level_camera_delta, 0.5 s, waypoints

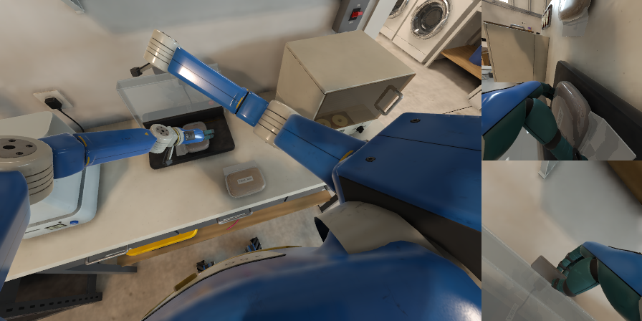R -242 386 611, -11 92 39, -25 -40 88, 10, tips 15 37 124, 21 61 125, 4 62 125. L -191 641 503, -17 78 60, -96 -1 -27, 96, tips 15 23 117, 21 -117 118, 4 -117 119. Camera 688, 0 85 52, 100 0 0

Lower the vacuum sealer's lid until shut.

R506500478505500502490t501510497i500493498m500497499 L479437468t500500500i500500500m500500500
